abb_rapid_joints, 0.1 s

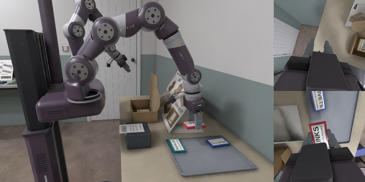R joints 12 37 23 88 0 22 -4, 515 -286 118, 18 -4 -98, -15 -99 1, 51. L joints 26 -12 30 137 1 -21 -38, 381 344 277, 64 31 -70, -4 -90 -44, 36. Torso joints 746. Base. Camera 69 -793 459, 31 91 -29, 95 -32 0
T_ROB_R: MoveAbsJ [12.1,36.6,22.7,88.2,0.4,21.8,-4.1], vmax, fine, tool0;
T_ROB_R: g_MoveTo 51.1;
T_ROB_L: MoveAbsJ [25.8,-11.7,30.1,136.7,0.6,-20.6,-38.4], vmax, fine, tool0;
T_ROB_L: g_MoveTo 36.1;
Set_torso [746.3];
Set_base [0.0,0.0,0.0];

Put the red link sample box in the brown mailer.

T_ROB_R: MoveAbsJ [7.3,30.1,26.7,96.9,-1.6,16.1,3.0], vmax, fine, tool0;
T_ROB_R: g_MoveTo 41.9;
T_ROB_L: MoveAbsJ [25.8,-11.7,30.1,136.7,0.2,-20.6,-38.1], vmax, fine, tool0;
Set_base [0.2,-0.1,0.0];
